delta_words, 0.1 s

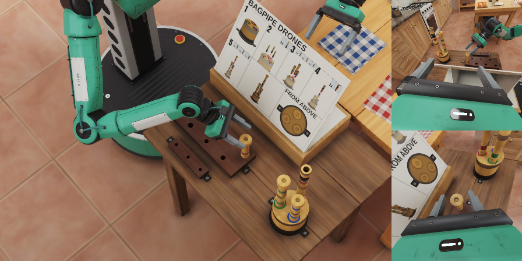R 52 1784 868, 73 64 -23, -30 0 -95, 56. L 288 1572 1054, -53 42 -74, -71 25 66, 110. Camera 1952, -5 89 45, 100 5 0

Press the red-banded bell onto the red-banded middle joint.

R down 11 away 4 tipaway 0 L right 0 tipaway 0
